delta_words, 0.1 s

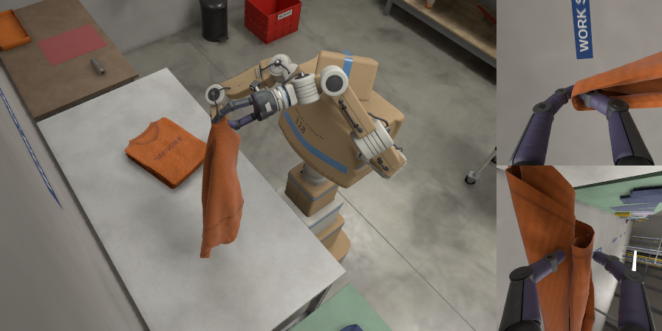R -36 1319 719, 6 14 -99, 100 0 7, 39, tips 0 -28 146, 0 28 147. L -51 748 665, -93 17 -33, 17 98 6, 0, tips 0 4 145, 0 -7 148. Base. Camera 1558, 2 82 58, 100 -3 0

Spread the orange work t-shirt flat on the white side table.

R right 0 tipaway 0t500500500 L right 0t500469478i500547460
